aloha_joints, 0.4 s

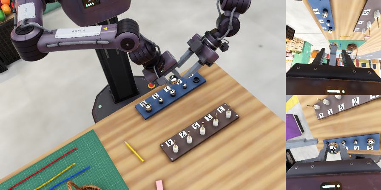R joints 94 10 -94 82 -62 12 -15, 497 128 167, 0 44 -90, 0 -90 -44, 34. L joints 56 60 -49 95 -74 29 35, 496 168 197, 0 -79 -61, 100 0 0, 50. Torso joints 718. Camera 1107 -106 951, -60 11 -79, 37 92 -15
[0.976, 1.048, -0.853, 1.665, -1.295, 0.513, 0.609, 0.46, 1.638, 0.173, -1.642, 1.425, -1.082, 0.206, -0.259, 0.31, 0.718]

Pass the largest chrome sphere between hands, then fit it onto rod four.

[1.253, 1.186, -1.113, 1.570, -1.344, 0.721, 0.495, 0.46, 1.649, 0.164, -1.664, 1.282, -1.098, 0.234, -0.267, 0.00, 0.719]
